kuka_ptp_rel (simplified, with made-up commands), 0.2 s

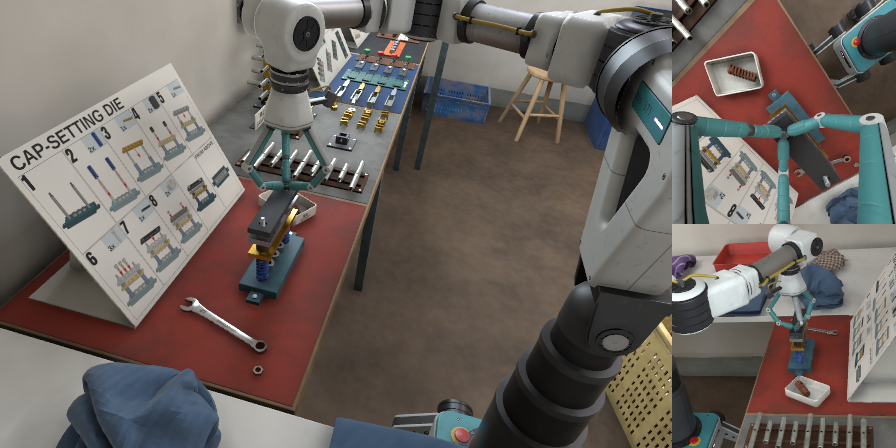R joints 91 37 -86 94 -92 93 125, 535 -94 122, 0 0 -100, -37 93 0, 11, tips 0 -10 165, 10 6 167, -12 6 167. Torso joints 311. Base. Camera 313 575 597, 15 -79 -60, -96 -25 9

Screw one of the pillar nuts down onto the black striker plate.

PTP_REL {A1 0.30, A2 0.14, A3 -0.65, A4 0.16, A5 0.23, A6 -0.66, A7 -24.80}
GRIP(18.9)
SET_thumb({thumb_x 0.0, thumb_y -3.8, thumb_z 0.3})
SET_index({index_x 1.6, index_y 0.9, index_z 0.1})
SET_middle({middle_x -2.9, middle_y 1.6, middle_z 0.1})
SET_torso({t1 1.2})
